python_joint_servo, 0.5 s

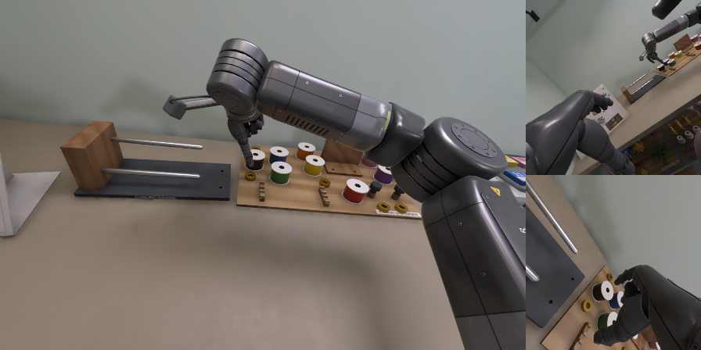R joints 125 33 -89 90 58 -96 56, 657 -208 919, 4 -33 -94, 98 -17 10, 60, tips 15 -4 124, 16 98 125, 6 44 74, -10 40 66, -22 39 60. L joints 150 108 -37 128 136 -97 22, 200 331 1066, 45 -21 -87, -79 37 -50, 96, tips 15 12 123, 21 -106 124, 4 -106 125, -13 -107 122, -28 -104 102. Torso joints 98. Base. Head -24 20. Camera 240 -37 1172, 71 -39 -59, -39 -91 13
right.servo_j([2.188, 0.573, -1.550, 1.569, 1.013, -1.681, 0.975])
right.gripper.move(0.060)
right.move_thumb(0.015, -0.004, 0.124)
right.move_index(0.016, 0.098, 0.125)
right.move_middle(0.006, 0.044, 0.074)
right.move_ring(-0.010, 0.040, 0.066)
right.move_little(-0.022, 0.039, 0.060)
left.servo_j([2.610, 1.889, -0.650, 2.237, 2.374, -1.694, 0.380])
left.gripper.move(0.096)
left.move_thumb(0.015, 0.012, 0.123)
left.move_index(0.021, -0.106, 0.124)
left.move_middle(0.004, -0.106, 0.125)
left.move_ring(-0.013, -0.107, 0.122)
left.move_little(-0.028, -0.104, 0.102)
torso.move(0.098)
base.move(0.000, 0.000, 0.000)
head.move(-0.421, 0.344)

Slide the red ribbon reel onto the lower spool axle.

right.servo_j([2.212, 0.877, -1.619, 1.807, 0.988, -1.711, 0.831])
right.move_middle(0.006, 0.044, 0.075)
right.move_little(-0.021, 0.039, 0.060)
left.servo_j([2.611, 1.893, -0.655, 2.239, 2.373, -1.691, 0.377])
